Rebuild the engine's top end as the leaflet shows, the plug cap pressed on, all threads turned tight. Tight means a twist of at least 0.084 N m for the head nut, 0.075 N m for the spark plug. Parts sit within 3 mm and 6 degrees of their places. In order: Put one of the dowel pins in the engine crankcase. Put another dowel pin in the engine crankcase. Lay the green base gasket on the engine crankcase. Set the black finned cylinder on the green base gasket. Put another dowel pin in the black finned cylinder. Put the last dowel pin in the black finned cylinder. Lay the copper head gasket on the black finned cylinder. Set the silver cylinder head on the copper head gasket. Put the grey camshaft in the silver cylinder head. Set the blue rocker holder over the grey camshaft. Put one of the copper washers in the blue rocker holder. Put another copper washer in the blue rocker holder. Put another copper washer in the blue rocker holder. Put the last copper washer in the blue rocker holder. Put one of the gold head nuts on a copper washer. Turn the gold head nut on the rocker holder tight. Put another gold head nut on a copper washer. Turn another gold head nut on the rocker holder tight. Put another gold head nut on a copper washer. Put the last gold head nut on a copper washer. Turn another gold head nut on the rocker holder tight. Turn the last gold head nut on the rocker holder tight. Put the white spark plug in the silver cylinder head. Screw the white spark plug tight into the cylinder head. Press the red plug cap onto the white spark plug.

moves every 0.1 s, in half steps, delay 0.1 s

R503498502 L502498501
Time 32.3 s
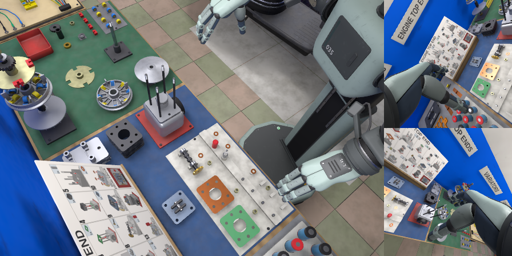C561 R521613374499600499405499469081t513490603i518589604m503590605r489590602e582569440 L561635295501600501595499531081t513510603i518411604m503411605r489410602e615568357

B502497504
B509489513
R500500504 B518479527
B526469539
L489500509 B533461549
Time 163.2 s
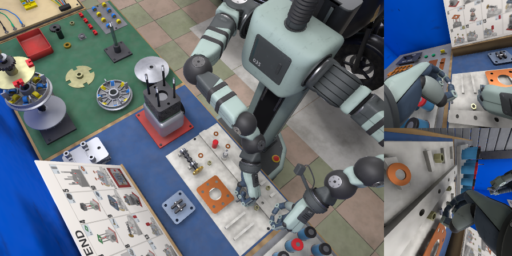C561 R544719305450580467555500417000t515533591i516544592m505537562r492534556e510665392 L562695289455586521542500591000t515471590i516454592m505464557r492465551e659661318

R501498503506500490500t500500499i500500499m500500499r500500499
R499498502512502479500t500494501i499507500
R497498501517502473500t500491501i499510500m500500501r500500501
R497498501519502469500i499509501
R497498501521502469500t500495500i499505500m500500501r500500501
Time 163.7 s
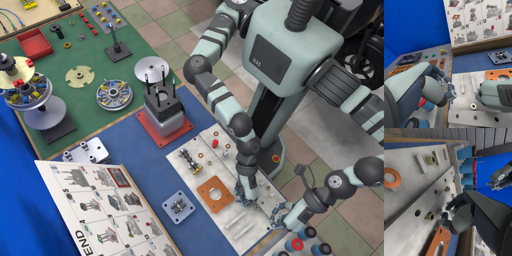C561 R545719305463590475554499416004t514528591i515551591m506537561r492534555e510666392 L562695289455586521542500591000t515471590i516454592m505464557r492465551e659661318

R499498502520502470500
R499498502519502469500i500501500
R497500501519502469500
R497502501517502473500
R501504503513502478500
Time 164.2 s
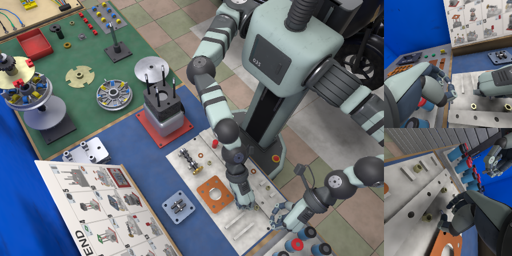C561 R545719305490599494553500415008t514525590i515554592m506537562r492534555e513665391 L562695289455587521542500591000t515471590i516454592m505464557r492465551e659661318

R501512503507502488500
R500518504502500497500
R500512504
R498504503500500500500e509508496
hold
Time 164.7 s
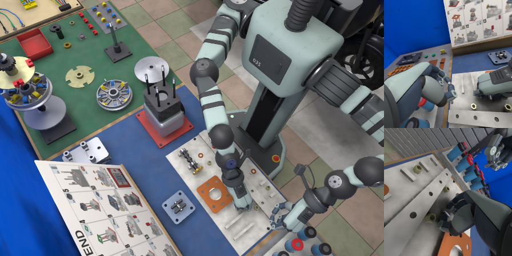C561 R545722305498600498552500415008t514525590i515554591m506537562r492534555e515666390 L562695289455586521542500591000t515471590i516454592m505464557r492465551e659661318

hold
Rt500502500i500499500
Rt500505500i500496500
hold
R500500504i500496501
Ri500496501
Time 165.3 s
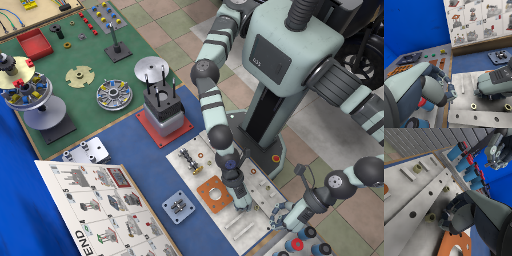C561 R545723305498600499552500415003t514528590i515551591m506537562r492534555e516667390 L562695289455586521542500591000t515471590i516454592m505464557r492465551e659661318

R500500504t500501500i500496501
Rt500502500i501495500
R500500504t500499500i500499500
R500494504t500502499i500499499m500500499r500500499
R500486504t500503497i500498498m500500497r500500497
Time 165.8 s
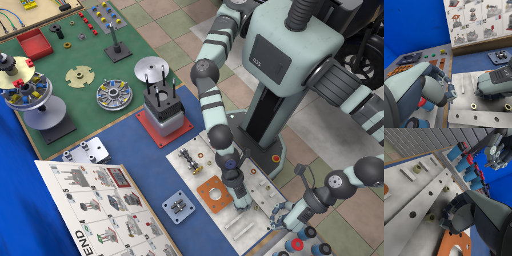C561 R545723305498600499552500415000t514529591i516547592m506537562r492534555e516667390 L562695289455586521542500591000t515471590i516454592m505464557r492465551e659661318

R501480503t501504498
R501478503i501497499m500500497
Rm500500497r500500498
R501494505r500500498
Rt500503499i500496498m500500497r500500498
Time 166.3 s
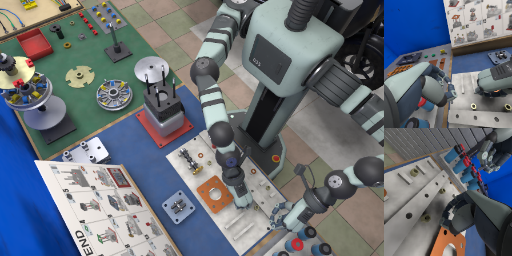C561 R545719305498600499552500415000t515530590i516546591m506537558r492534552e515665390 L562695289455586521542500591000t515471590i516454592m505464557r492465551e659661318

Rr500500498
hold
hold
Rm500501499r500501499
R500500504
hold
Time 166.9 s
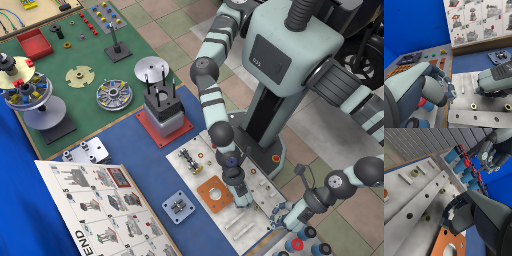C561 R545719305498600499552500415000t515530590i516546591m506537555r492535549e515665390 L562695289455586521542500591000t515471590i516454592m505464557r492465551e659661318

hold
hold
R518492516499496502500
R536488529499490502500
R548488536498488503500
R552492538499486502500
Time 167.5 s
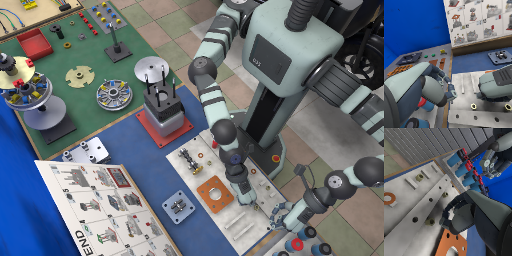C561 R549718308497600498555500416000t515530590i516546591m506538554r492535549e513665391 L562695289455586521542500591000t515471590i516454592m505464557r492465551e659661318

R552496538499484502500e499514502
R553498537499484502500e504518500
R549500534499486502500
R545502534500488500500
R539504528500490500500
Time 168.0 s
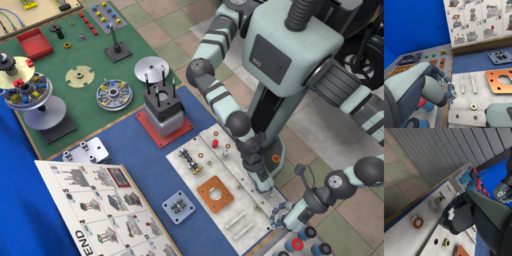C561 R562717317495600497566500425000t515530590i516546591m506538554r492535549e512668392 L562695289455586521542500591000t515471590i516454592m505464557r492465551e659661318

R530506523500492500500
R518504513
hold
hold
hold
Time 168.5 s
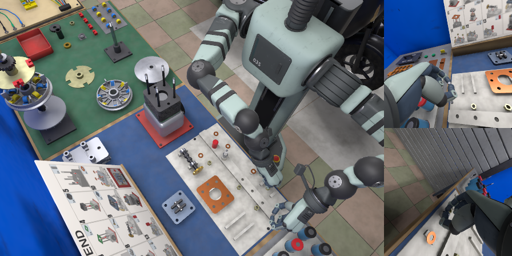C561 R569719321496600497570501428000t515530590i516546591m506538554r492535549e513670391 L562695289455586521542500591000t515471590i516454592m505464557r492465551e659661318

R500498504
R500500504
R501504503
R499506502
R498508503500502500500
R498508503
